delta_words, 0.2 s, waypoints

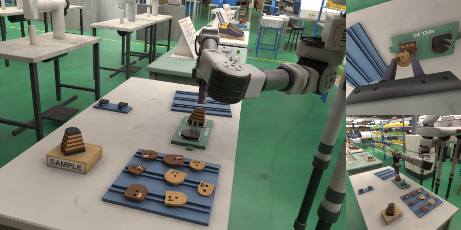R 140 385 1089, 0 100 1, -23 1 -97, 37. Base. Camera 494, 3 39 92, 100 -8 0

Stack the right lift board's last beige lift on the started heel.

R left 2 down 9 near 18 cw 1 close 9 B500500500
